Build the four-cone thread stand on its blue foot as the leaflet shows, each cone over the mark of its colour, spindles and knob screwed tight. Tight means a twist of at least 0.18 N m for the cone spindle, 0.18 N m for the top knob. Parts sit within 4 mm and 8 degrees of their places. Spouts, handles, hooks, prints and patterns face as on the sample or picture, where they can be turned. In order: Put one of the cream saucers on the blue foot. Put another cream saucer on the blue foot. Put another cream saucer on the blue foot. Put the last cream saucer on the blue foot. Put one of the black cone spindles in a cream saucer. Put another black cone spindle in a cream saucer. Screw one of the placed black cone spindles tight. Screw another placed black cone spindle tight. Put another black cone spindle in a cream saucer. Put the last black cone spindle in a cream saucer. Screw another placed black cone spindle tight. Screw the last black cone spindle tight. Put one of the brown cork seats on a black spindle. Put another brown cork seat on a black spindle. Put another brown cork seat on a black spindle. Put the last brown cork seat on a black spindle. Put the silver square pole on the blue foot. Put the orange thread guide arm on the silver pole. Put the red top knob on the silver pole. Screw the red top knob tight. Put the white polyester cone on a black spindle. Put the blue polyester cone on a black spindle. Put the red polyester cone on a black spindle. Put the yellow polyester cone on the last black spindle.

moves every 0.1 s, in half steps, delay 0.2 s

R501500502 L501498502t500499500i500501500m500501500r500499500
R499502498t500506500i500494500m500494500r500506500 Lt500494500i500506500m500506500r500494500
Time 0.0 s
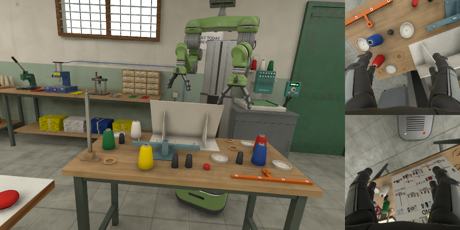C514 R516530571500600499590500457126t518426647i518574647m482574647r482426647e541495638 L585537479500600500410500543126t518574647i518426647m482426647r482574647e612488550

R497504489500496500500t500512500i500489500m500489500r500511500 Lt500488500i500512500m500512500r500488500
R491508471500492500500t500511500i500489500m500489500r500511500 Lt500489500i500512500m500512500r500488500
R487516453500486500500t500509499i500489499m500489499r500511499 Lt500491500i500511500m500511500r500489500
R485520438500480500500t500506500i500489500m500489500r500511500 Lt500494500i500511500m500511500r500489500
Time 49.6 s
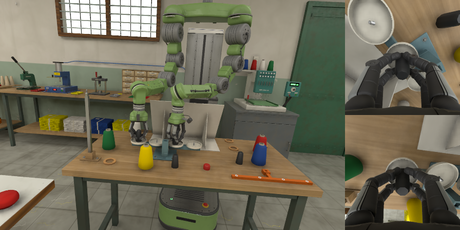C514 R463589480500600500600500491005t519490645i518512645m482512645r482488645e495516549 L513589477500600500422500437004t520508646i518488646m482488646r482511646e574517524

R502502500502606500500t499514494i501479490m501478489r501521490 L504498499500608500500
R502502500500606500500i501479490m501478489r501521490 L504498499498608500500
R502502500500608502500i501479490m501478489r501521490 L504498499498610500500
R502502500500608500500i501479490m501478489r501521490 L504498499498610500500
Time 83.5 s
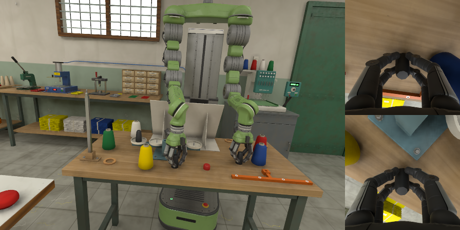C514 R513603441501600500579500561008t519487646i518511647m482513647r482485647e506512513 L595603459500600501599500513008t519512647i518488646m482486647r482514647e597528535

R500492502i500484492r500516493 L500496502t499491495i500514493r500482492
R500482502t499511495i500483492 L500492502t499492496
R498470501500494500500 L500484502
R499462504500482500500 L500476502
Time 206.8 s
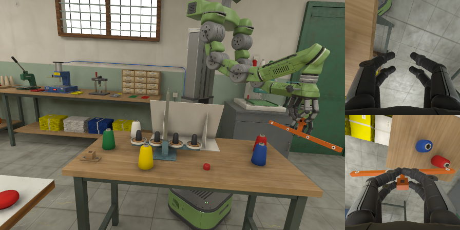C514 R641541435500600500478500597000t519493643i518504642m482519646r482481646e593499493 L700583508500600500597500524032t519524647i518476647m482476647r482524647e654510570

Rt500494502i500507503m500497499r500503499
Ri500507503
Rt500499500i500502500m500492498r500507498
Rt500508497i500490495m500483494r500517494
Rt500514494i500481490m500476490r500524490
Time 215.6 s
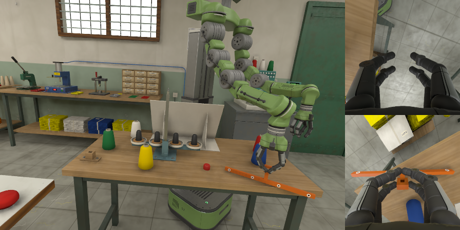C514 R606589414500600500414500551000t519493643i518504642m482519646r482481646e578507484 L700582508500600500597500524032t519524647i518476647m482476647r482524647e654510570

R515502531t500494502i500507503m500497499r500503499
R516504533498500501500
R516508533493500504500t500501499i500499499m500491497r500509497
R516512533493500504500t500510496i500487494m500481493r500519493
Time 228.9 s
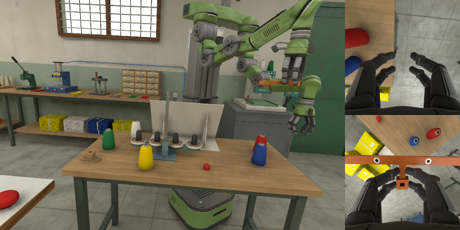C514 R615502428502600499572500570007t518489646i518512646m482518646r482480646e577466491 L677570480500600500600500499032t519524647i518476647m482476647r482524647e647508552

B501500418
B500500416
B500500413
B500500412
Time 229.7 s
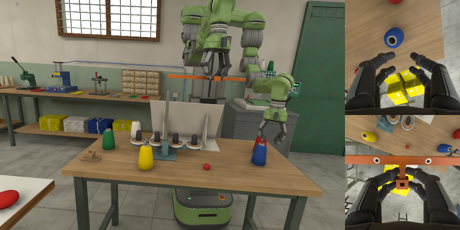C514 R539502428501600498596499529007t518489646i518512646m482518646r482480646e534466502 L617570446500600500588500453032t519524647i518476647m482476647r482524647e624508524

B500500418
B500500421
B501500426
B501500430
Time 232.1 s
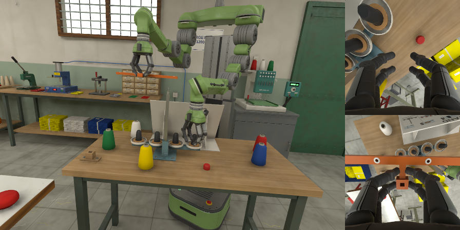C514 R469506480500600497598500479007t518489646i518512646m482518646r482480646e502470547 L534578446500600500572500431032t519524647i518476647m482476647r482524647e582510507

R595522501500482498500 L548558481498438501500
R582520502500484498500 L538546487498450501500
R567518503500488500500 L531536491500460500500
R547512502500492500500 L520522495500474500500
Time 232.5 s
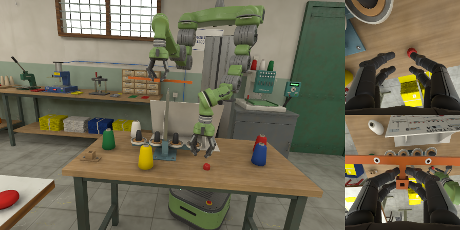C514 R491512480500600498600500494007t518489646i518512646m482518646r482480646e513476552 L545593442500600500597500477032t519524647i518476647m482476647r482524647e587515506

R528508503500494498500t501519491i499473485m499471486r499527488 L513514497498484500500
R512502503 L506506500
hold
L500498502500500500500
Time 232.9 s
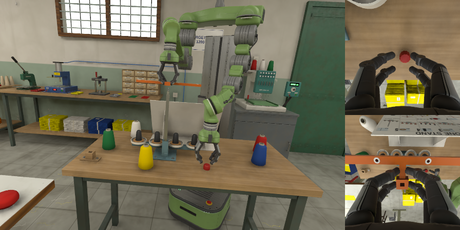C514 R500515480500600498600500499007t519489646i518512646m482518646r482480646e516478552 L549598441500600500600500494032t519524647i518476647m482476647r482524647e587515505

hold
hold
R501498502
hold
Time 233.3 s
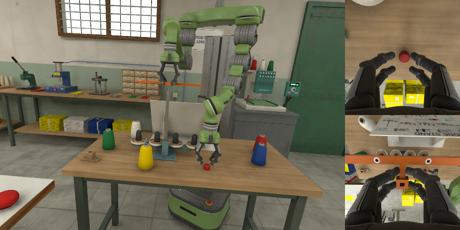C514 R500515480500600498600500499007t519489646i518512646m482518646r482480646e516478552 L549598441500600500600500495032t519524647i518476647m482476647r482524647e587515505

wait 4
R499498504 L499498504
hold
hold
hold
L503506503
L507516504500498500500
L507526504
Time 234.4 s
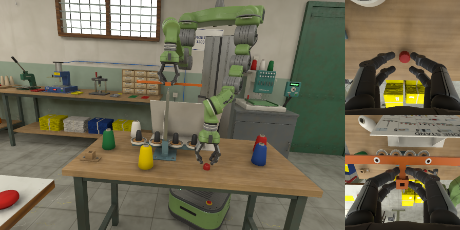C514 R500514480500600498600500499007t519489646i518512646m482518646r482480646e516478552 L549598441500600500600500494032t519524647i518476647m482476647r482524647e587515505

L505530503500498500500
L503524503
L501516502
L502506500
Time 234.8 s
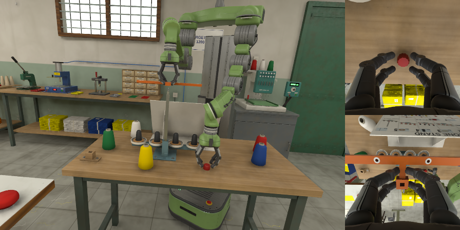C514 R500514480500600498600500499007t519489646i518512646m482518646r482480646e516478552 L550603441500600500600500496032t519524647i518476647m482476647r482524647e587516505

L501502502
hold
hold
R501498496
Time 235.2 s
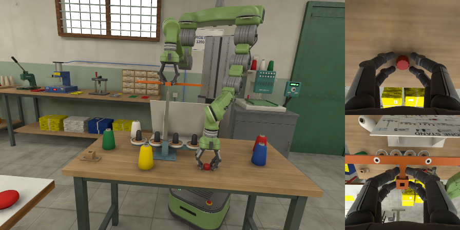C514 R500514480500600498600500499007t519489646i518512646m482518646r482480646e516478552 L550605441500600500600500496032t519524647i518476647m482476647r482524647e587516504

R502500486
R501500473
R503500466e496488468
R502498461e496484466
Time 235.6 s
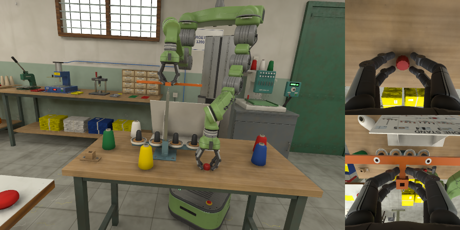C514 R500515477501600499600499499007t519489646i518512646m482518646r482480646e515477549 L550605441500600500600500496032t519524647i518476647m482476647r482524647e587516504

R503500464e496486466
R503500472
R503498482
R500496492
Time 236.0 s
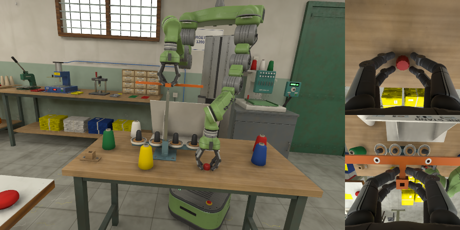C514 R500515469501600499600499499007t519489646i518512646m482518646r482480646e515474543 L550605441500600500600500496032t519524647i518476647m482476647r482524647e587515504

hold
hold
hold
R501500504
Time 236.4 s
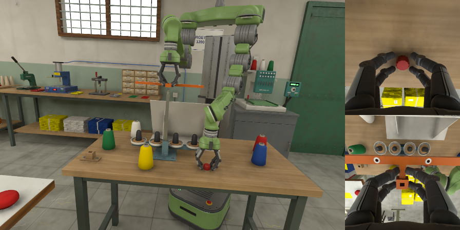C514 R500515468500600499600500499007t519489646i518512646m482518646r482480646e515474541 L550605441500600500600500496032t519524647i518476647m482476647r482524647e587515504

R501502502
R501506502
R500508502
R501510504
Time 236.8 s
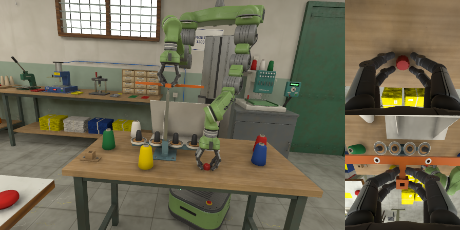C514 R500516467500600498600500499007t519489646i518512646m482518646r482480646e515475542 L550605441500600500600500496032t519524647i518476647m482476647r482524647e587515504

R501510504
R501510504
R499510504
R499510504
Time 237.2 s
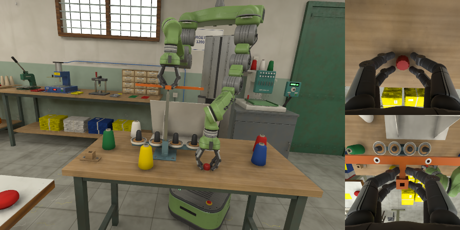C514 R500518468501600498600499499007t519489646i518512646m482518646r482480646e515477542 L550605441500600500600500496032t519524647i518476647m482476647r482524647e587515504

R500510502
R501510502
R501508502
R501510504
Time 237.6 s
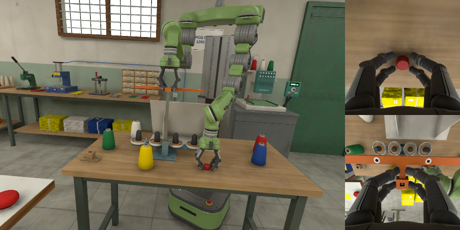C514 R500520468500600498600500499007t519489646i518512646m482518646r482480646e515478542 L550605441500600500600500496032t519524647i518476647m482476647r482524647e587515504

R499510504
R499510504
R500508502
R501506502
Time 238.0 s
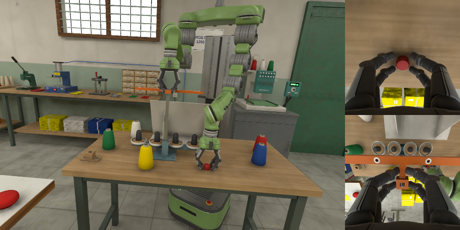C514 R500523468501600498600499499007t519489646i518512646m482518646r482480646e515480542 L550605441500600500600500496032t519524647i518476647m482476647r482524647e587515504

hold
R501502504
hold
hold
Rt500510496i500485493m500485494r500514495 Lt500495500i500506500m500505500r500494500
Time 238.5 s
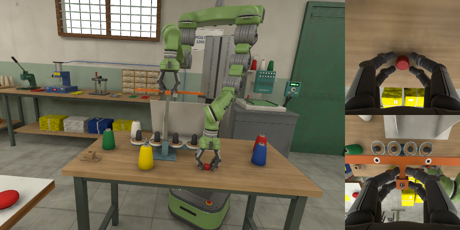C514 R500524468500600498600500499007t519489646i518512646m482518646r482480646e515480542 L550605441500600500600500496032t519524647i518476647m482476647r482524647e587515504

Rt500501500i500499500m500499500r500501500
Rt500499500i500501500m500501500r500499500 Lt500495500m500505500r500494500
Rt500498500i500501500m500501500r500499500 Lt500495500i500506500m500505500r500494500
Ri500501500m500501500r500498500 Lt500495500i500506500m500505500r500494500
Rt500498500i500502500m500502500r500498500 Lt500495500i500506500m500505500r500494500
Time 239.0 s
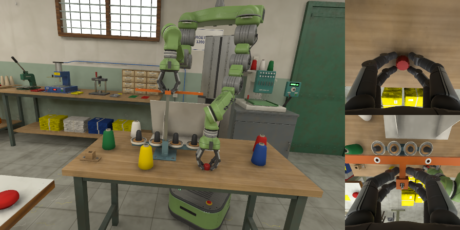C514 R500524468500600498600500499011t519487647i518514646m482519646r482478646e515480542 L550605441500600500600500496022t519519647i518481647m482480647r482519647e587515504

Rt500488500i500511500m500509500r500491500 Lt500495500i500506500m500505500r500494500
Rt500483500i500516500m500514500r500486500 Lt500495500i500506500m500506500r500497500
Rt500480500i500519500m500517500r500482500 Lt500495500i500501499m500501499r500499499
Rt500482500i500519500m500518500r500481500 Lt500494500i500500499m500500499
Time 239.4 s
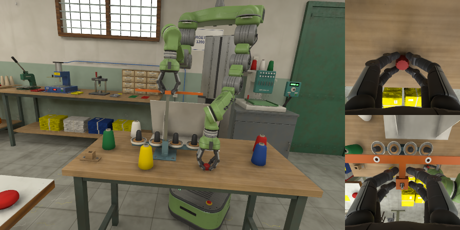C514 R500524468500600498600500499024t519480647i518520646m482524647r482473646e515481542 L550605441500600500600500496009t519513647i518487647m482485647r482513648e587515504

Rt499487500i500514500r500487500 Lt500493499
Ri500509500m500506500r500494500 Lt500498499i500504499m500503499r500497499
Rr500501500 Lt500495497i500510497m500509497r500492497
Rt500499500r500503500 Lt499493495i500515494m500514495r500487495
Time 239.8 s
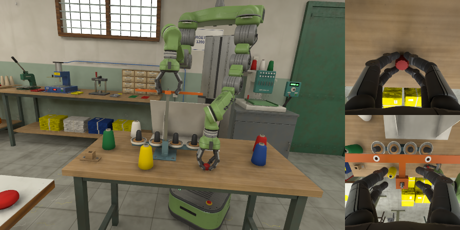C514 R500524468500600498600500499065t519459647i518540646m482543647r482454646e515481542 L550605441500600500600500496007t519508648i518486647m482484647r482513647e587515504

Rr500504500 Lt499490495i500516493m500515494r500485494
Lt499492497i500512495m500512496r500488496
R499490504 L500496502t500494498i500509497m500510497r500491497
R499476506500500502500 L500492502
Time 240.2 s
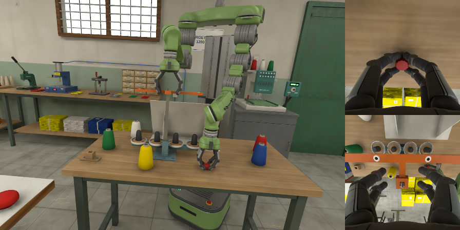C514 R500524468500600498600500499069t518457647i518543646m482543647r482456646e515481542 L550605441500600500600500496002t519508646i518489646m482487646r482511646e587515504

R491460510500500506500 L500486502i500510496m500510496
R481448520505502512500 L501480502r500490496
R460442535511506521500 L501474504500496500500
R435446552516508535500 L500466502500494500500
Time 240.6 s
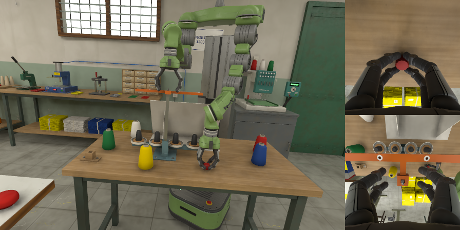C514 R500520468499600498600501499069t518457647i518543646m482543647r482457646e515478543 L550604441500600500600500496003t519508646i518489647m482487647r482512647e587515504

R412452569523510547500e503464513 L495460503500492500500e498498500
R397460579530512553500e499486510 L493454502500490500500e499498504
R385464586535514556500e497500505 L491446502500486500500e500498500
R381470587541514558500e491510502 L489442501500484498500e496494501
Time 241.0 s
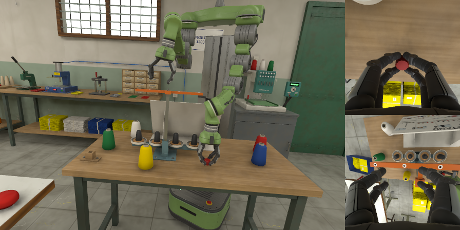C514 R487509478477597509597523495069t518457647i518543646m482543647r482457646e516469545 L550598441500600500600500499003t519508646i518489647m482487647r482512647e588515506

R380472589547514557500e486518497 L485434500500484500500t499493497i500511496m500511496r500489496e492490498
R380470591554514557500e481528493 L483430502500484500500i500512495m500512495r500488495e495492497
R382464592562514555500e474536489 L483428502500484500500t499491496i500514494m500513494r500486494e489486493
R388456593571516555500e466548487 L483428502500484498500e488482491
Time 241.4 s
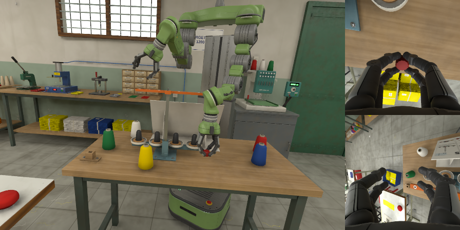C514 R459501498442571540577563500069t518457647i518543646m482543647r482457646e513472546 L547584441500600500599500511003t519508646i518489647m482487647r482512647e588515507

R401442590579518555500e462558488 L482426499500484498500i500513494e485478488
R418428586586522553500e458566494 L481428501500484500500e485478488
R444414574591526548500e460564504 L481428503500484500500
R472400563594528545500e465558518 L482428506502484500500
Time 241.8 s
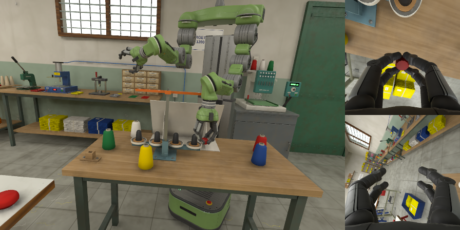C514 R437490516431518570551581530069t518457647i518543646m482543647r482457646e506483545 L544570441500600500597500523002t519508646i518490646m482488646r482511647e585511506

R496402548593530540500e471544532 L482428506502484500500e488482489
R511410532590532535500 L482428506500484500500
R514436512591536531500 L479430509500484498500t499493497i500511495m500512496r500488495
R510466494593538530500 L479430511502482499500i500510496m500510496r500489495
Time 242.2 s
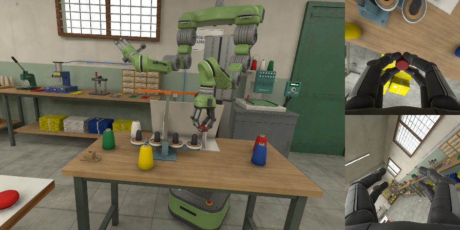C514 R431471527447460575539566564069t518457647i518543646m482543647r482457646e501490549 L540557441499600500595501532002t519508646i518490646m482488646r482511647e583508505

R502506476593540530500 L476430513500482500500t500494497i500509496m500509496r500490496
R494542459595542530500 L475432516500482500500m500509496
R488576451595544532500 L474434520500482500500e482448499
R488604451595544532500 L471438526502482500500e483440504
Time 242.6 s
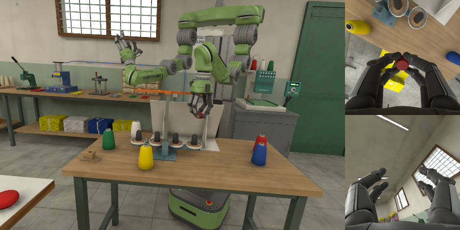C514 R434462524481409536551522583069t518457647i518543646m482543647r482457646e493500559 L535541443500600499589500545002t519508646i518490646m482487646r482511647e579501503

R492626465593544532500 L470440529502480500500e484440506
R502642486593542534500 L469442531500480500500e482446508
R510648509592538536500 L467442531500478500500
R516650525590536535500 L465448530500478500500
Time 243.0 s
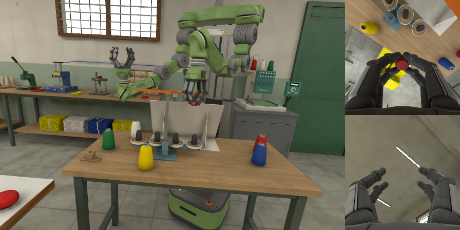C514 R432484513505403475574487565069t518457647i518543646m482543647r482457646e486509570 L528528448500600500582500557002t519508646i518490646m482487646r482511647e576489504

R520650536590532537500 L463456526500476500500
R523646541586524536500 L461464523502476500500
R526642546584518536500 L460474521502474500500
R527642548582514535500 L460482521500472500500
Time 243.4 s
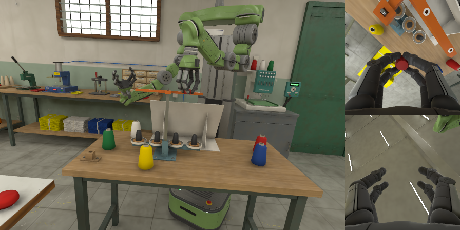C514 R435515517513440421592477533069t518457647i518543646m482543647r482457646e494516586 L520518454500600500572500570002t519508646i518490646m482487646r482511647e571482505

R528636551580508535500 L462486521500470502500
R530634553578500532500 L465490522500472502500
R528628553577494530500 L470494519500476502500
R526622550572490527500 L477498517500480500500
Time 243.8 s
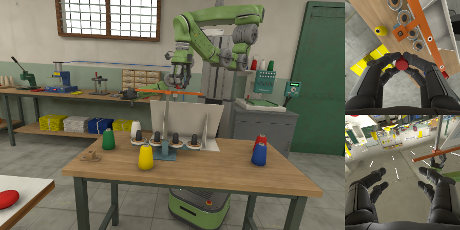C514 R440542525513488402598486515069t518457647i518543646m482543647r482457646e502519592 L512515458500600500558500581002t519508646i518490646m482487646r482511647e567480505

R524608543562488522500 L482496512500482500500
R522590536552488515500 L487498511500486500500
R518566527540490512500 L490498508500490502500
R513544520529492509500 L494498507500492502500
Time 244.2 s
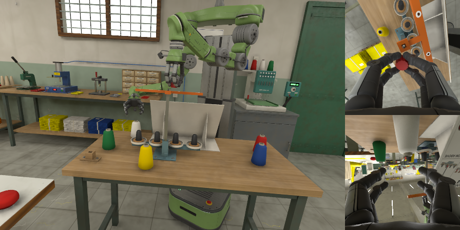C514 R445569535516539409599498516069t518457647i518543646m482543647r482457646e508520594 L506514461501600500545500590002t519508646i518490646m482487646r482511647e563479505

R510524511515496506500e499482498 Le505462505
R507508506506498501500e494482499 Le507460504
R504500501502500500500 Le507462504
Le507460504
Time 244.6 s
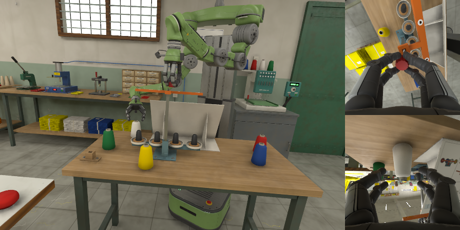C514 R447581540517558420598500521069t518457647i518543646m482543647r482457646e509518594 L504514462500600500539500592002t519508646i518490646m482487646r482511647e562480506

Le507460504
Le507460504
Le507460504
Le507460504
Le507460504
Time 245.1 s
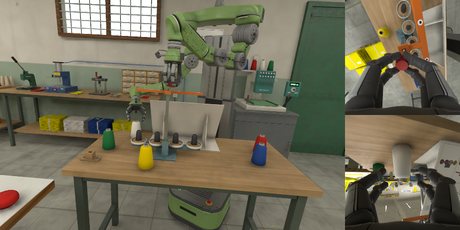C514 R447581540517559421598500521069t518457647i518543646m482543647r482457646e509518593 L504514462500600500539500592002t519508646i518490646m482487646r482511647e562480506

Le507460504
Le507460504
R504496499 L506500500
Le509462504
R504498499
Le507460504
Le507460504
hold
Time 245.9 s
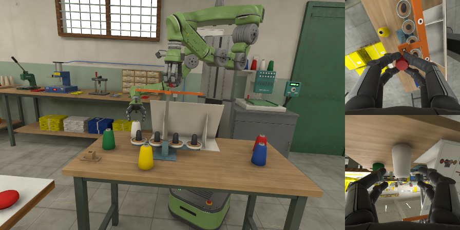C514 R448581540517559421598500521069t518457647i518543646m482543647r482457646e510518593 L505514462500600500539500592002t519508646i518490646m482487646r482511647e562480506

hold
L499498504
L494500507
Re498502500 L488500514e491490504
L483500516500498500500
L484500514
